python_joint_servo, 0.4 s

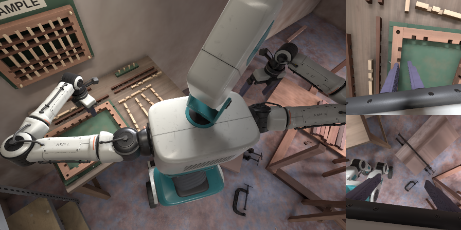R joints 46 117 -22 138 -57 93 -146, 225 -370 1039, 0 0 -100, 0 -100 0, 128. L joints 90 84 -96 113 87 -84 -22, 375 423 870, 1 0 -100, -78 -63 -1, 25. Torso joints 338. Base. Camera -162 194 1729, 45 -19 -87, -24 -97 9
right.servo_j([0.802, 2.043, -0.378, 2.411, -1.003, 1.628, -2.556])
right.gripper.move(0.128)
left.servo_j([1.568, 1.469, -1.678, 1.964, 1.522, -1.464, -0.390])
left.gripper.move(0.025)
torso.move(0.338)
base.move(0.000, 0.000, 0.000)

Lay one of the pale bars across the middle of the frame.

right.servo_j([0.803, 2.043, -0.379, 2.411, -1.003, 1.628, -2.557])
left.servo_j([1.664, 1.415, -1.785, 2.090, 1.520, -1.458, 0.071])
left.gripper.move(0.022)
